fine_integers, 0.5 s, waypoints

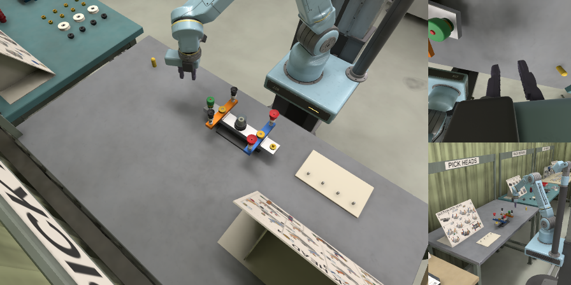R 498 -228 122, -1 0 -100, 50 -87 0, 29. Base. Camera 951 228 775, -40 -31 -86, -63 78 1
49794,-22769,12223,-30349,-8079,148,2893,0,0,0

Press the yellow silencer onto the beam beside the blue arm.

47019,-41302,7362,-30363,-8071,140,2892,0,10,3
